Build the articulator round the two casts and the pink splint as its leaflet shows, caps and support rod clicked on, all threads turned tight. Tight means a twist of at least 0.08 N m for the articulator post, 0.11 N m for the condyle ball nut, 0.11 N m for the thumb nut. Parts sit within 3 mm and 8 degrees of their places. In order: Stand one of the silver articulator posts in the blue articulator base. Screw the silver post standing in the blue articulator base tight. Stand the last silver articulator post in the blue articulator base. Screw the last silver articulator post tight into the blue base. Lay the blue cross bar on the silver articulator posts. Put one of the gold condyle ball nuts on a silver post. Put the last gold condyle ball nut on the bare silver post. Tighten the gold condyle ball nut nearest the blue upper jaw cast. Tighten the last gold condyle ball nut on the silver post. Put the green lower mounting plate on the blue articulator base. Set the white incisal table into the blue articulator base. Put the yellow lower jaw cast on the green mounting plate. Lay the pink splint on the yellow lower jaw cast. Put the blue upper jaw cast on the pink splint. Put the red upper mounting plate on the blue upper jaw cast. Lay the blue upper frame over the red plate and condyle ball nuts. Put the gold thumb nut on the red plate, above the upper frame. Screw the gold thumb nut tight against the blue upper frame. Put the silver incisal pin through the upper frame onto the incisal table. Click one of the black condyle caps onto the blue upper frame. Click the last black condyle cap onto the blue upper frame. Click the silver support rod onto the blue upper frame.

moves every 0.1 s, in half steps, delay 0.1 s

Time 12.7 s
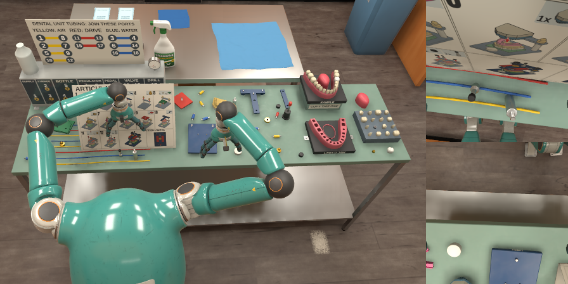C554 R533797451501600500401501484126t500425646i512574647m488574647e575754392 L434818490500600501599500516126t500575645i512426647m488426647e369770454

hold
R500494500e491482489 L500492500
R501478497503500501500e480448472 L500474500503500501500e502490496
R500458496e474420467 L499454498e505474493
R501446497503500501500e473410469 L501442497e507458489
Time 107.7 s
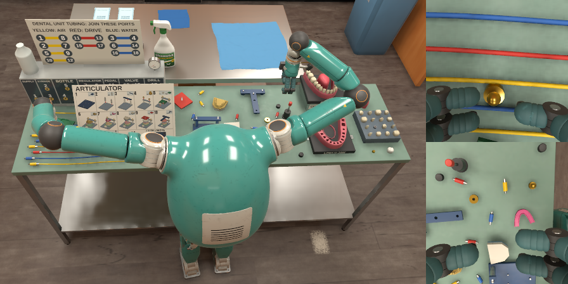C554 R600772517500600500503500400030t500476630i512523630m488523630e657747483 L358846491500600499400500495028t500523629i512478631m488478631e391753432

L500532500501500502500
L500520500
hold
hold
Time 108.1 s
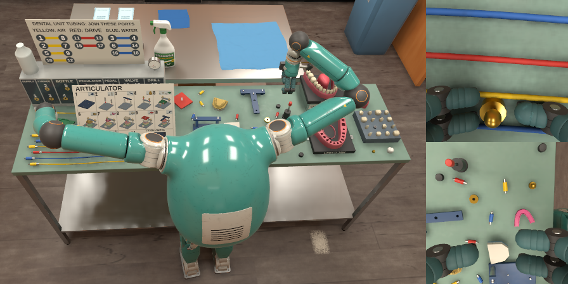C554 R600772517500600500503500400030t500476630i512523630m488523630e657747483 L358851491500600500400500495028t500523629i512478631m488478631e390755434

L500500500
Lt500497500i500504500m500504500
L500502500t500496500i500505500m500505500
L500504500i500505500m500505500
Lt500497500i500505500m500505500
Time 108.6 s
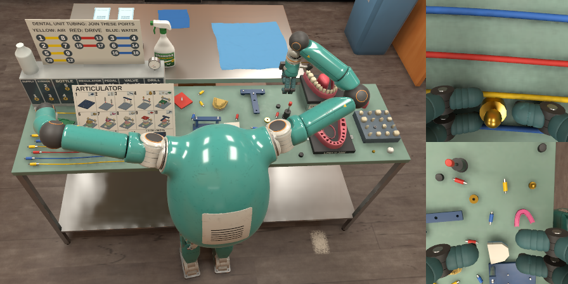C554 R600772517500600500503500400030t500476630i512523630m488523630e657747483 L358851491500600500400500495020t500519629i512483630m488483631e390755434

Lt500497500i500504500m500504500
Lt500497500
Lt500501500i500500501m500501500
Lt500498499i500502499m500503499
L500500500t500495496i500505497m500506497
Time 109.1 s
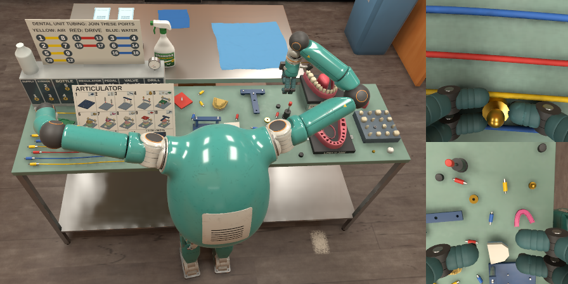C554 R600772517500600500503500400030t500476630i512523630m488523630e657747483 L358851491500600500400500495015t500518629i512486630m488485630e390755434

L500488500t500492495i500507496m500508496
L500468500500504500500i500506497
L500432500502508499500t500492496i500507497m500508496
L502402499500512500500
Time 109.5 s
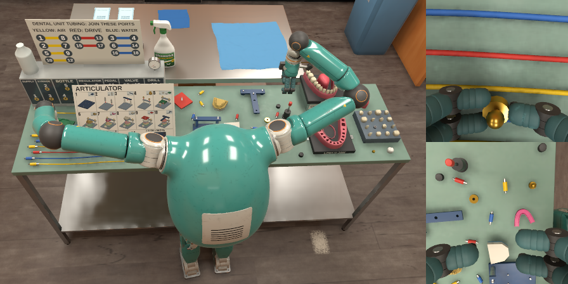C554 R599772517500600500503500400030t500476630i512523630m488523630e657747483 L358843491500600500400500498013t500517628i512487630m488486630e391753431

L502384499500514500500
L500380500500514500500t500492497
L500378500499514498500i500506497m500508497
L500376500499514498500t500493497
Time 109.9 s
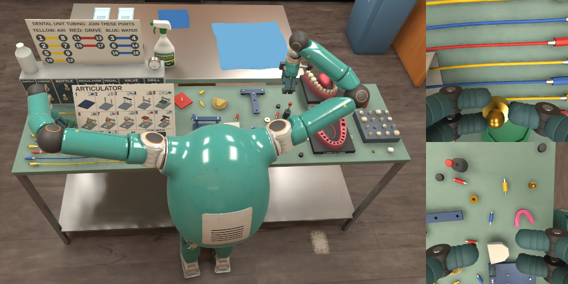C554 R600772517500600500503500400030t500476630i512523630m488523630e657747483 L358814491500600500400500509013t500517629i512487630m488486631e393748424

L502376499500516500500
L511380499500518500500t500494498i500505498m500507497
L539396503497522499500t500495498m500506497
L569416509497528499500i500504498e499502498
